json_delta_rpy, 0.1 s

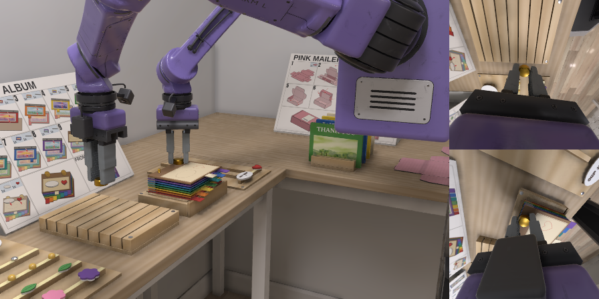R 531 -96 55, 0 0 -100, -90 -43 0, 24. L 536 207 102, 0 0 -100, -97 23 0, 23. Base. Camera -8 974 400, 35 -90 -26, -93 -37 1

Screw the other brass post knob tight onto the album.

{"right": {"grip": 0.41}, "left": {"grip": 0.00}}
